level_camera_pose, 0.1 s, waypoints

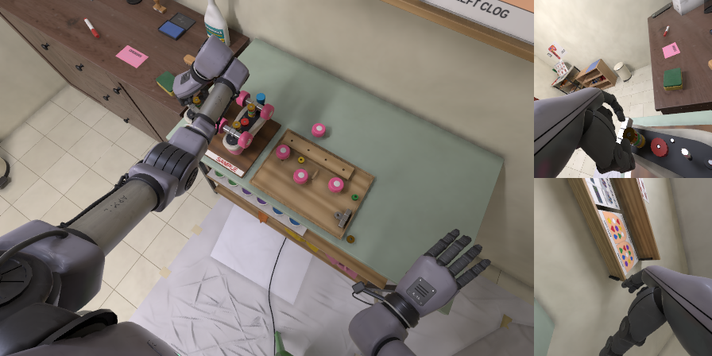R 369 570 44, 82 44 37, 18 -80 57, 96, tips 15 -12 123, 26 105 124, 5 106 125, -16 106 122, -40 102 103. L -233 694 539, 1 100 0, 100 -1 -4, 17, tips 15 -24 108, 23 -68 110, 5 -43 74, -11 -40 66, -27 -38 60. Base. Head 33 69. Camera 869, 0 93 36, 100 0 0
R592642261582544537518420557096t500500500i500500500m500500500r500500500l500500500 L442673385501600500600499496017t500500500i500500500m500500500r500500500l500500500 B500500500 E500500

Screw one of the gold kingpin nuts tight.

R592642261582545536519420557096 L442676385501600500600499491017t500501500i501499500r500500499 E499500
